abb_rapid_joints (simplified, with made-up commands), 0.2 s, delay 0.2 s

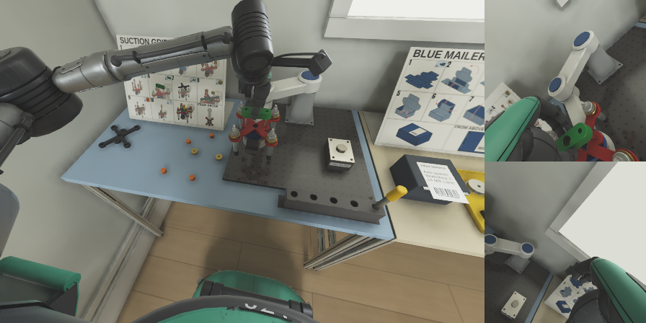R joints 117 45 -53 94 78 -114 42, 478 -213 498, 0 -1 -100, 100 0 0, 96, tips 15 -12 123, 21 106 124, 4 106 125, -13 107 122, -28 104 102. L joints 95 35 -81 112 53 -92 71, 518 60 196, 1 9 -100, -100 1 -1, 19, tips 14 -29 124, 24 -63 125, 6 -63 125, -10 -42 56, -22 -42 51. Torso joints 231. Base. Head 11 45. Camera 139 16 482, 59 14 -80, 19 -98 -3
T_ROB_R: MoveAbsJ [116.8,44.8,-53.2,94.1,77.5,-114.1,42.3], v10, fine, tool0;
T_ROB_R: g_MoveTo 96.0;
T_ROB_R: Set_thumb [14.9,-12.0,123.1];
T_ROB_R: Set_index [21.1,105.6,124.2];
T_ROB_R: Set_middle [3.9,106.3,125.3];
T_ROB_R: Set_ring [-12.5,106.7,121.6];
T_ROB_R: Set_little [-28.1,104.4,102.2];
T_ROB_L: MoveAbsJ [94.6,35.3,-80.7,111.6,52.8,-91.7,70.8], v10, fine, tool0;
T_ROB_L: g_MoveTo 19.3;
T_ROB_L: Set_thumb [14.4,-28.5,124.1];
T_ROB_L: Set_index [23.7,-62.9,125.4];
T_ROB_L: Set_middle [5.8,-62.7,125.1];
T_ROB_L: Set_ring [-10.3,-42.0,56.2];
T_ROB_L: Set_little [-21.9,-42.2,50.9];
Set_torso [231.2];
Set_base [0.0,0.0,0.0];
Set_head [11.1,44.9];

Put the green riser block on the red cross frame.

T_ROB_L: MoveAbsJ [92.4,35.5,-82.1,111.9,50.1,-90.1,71.8], v80, fine, tool0;
T_ROB_L: g_MoveTo 4.4;
T_ROB_L: Set_thumb [15.3,-42.4,120.2];
T_ROB_L: Set_index [22.7,-56.4,123.6];
T_ROB_L: Set_middle [5.5,-56.0,122.5];
T_ROB_L: Set_ring [-10.5,-42.2,56.1];
T_ROB_L: Set_little [-21.2,-41.4,51.4];
